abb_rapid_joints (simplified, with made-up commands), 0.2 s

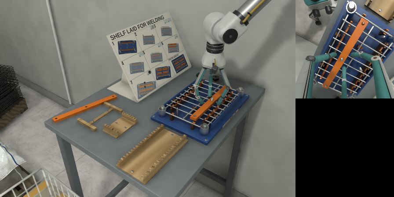R joints 39 117 -82 121 88 -46 50, 200 -636 56, 0 0 -100, 74 -68 0, 56, tips 0 -38 201, 29 14 200, -29 14 200. Torso joints 434. Base. Camera 468 233 640, -3 -84 -55, -100 5 -3
MoveAbsJ [39.0,116.7,-81.9,121.3,88.0,-46.0,49.9], v10, fine, tool0;
g_MoveTo 55.7;
Set_thumb [0.0,-38.4,201.5];
Set_index [29.2,13.7,199.9];
Set_middle [-29.0,13.9,200.0];
Set_torso [433.8];
Set_base [0.0,0.0,0.0];

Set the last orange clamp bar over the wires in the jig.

g_MoveTo 50.7;
Set_thumb [0.0,-32.4,200.5];
Set_index [28.1,14.9,199.9];
Set_middle [-27.8,15.1,200.0];
Set_base [0.0,-0.1,0.0];
